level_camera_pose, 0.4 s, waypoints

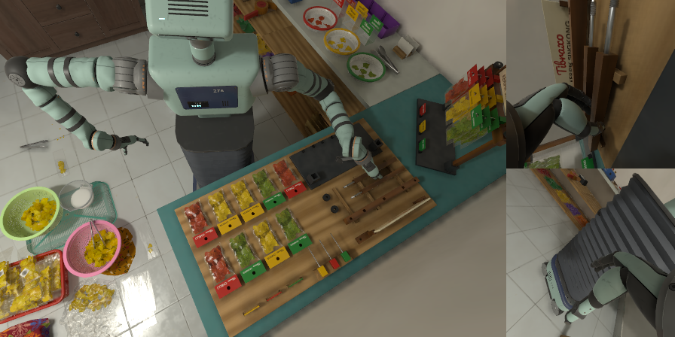R -497 1037 554, 0 100 -1, 82 1 57, 81, tips 13 -10 103, 18 89 104, 3 90 105. L 540 933 415, 59 74 32, -49 0 87, 25, tips 13 -20 105, 18 -58 105, 4 -58 105. Base. Camera 1749, 4 91 41, 100 -4 0
R376759389500600499582501557081t500500500i500500500m500500500 L635733354559574532451500587025t500500500i500500500m500500500 B500500500

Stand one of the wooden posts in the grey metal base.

L635734354559574532452500587012t500493500i500508500m500508500
